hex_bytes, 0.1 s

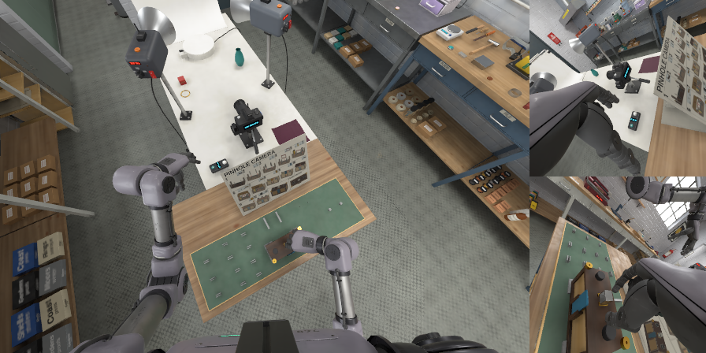R 122 794 8, -17 98 13, -98 -19 9, 21, tips 15 21 124, 23 71 125, 5 43 74, -11 40 66, -27 38 59. L -286 620 251, 0 100 0, -29 0 -96, 96, tips 15 12 123, 26 -105 124, 5 -106 125, -16 -106 122, -40 -102 103. Base. Head -3 69. Camera 939, 0 93 36, 100 0 0

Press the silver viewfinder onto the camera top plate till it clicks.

7FD7F481681582F81EC5F800800800800800800800800800800800800800800800800800800800800800000800800800800800800800800800800800800800800800800800800800800
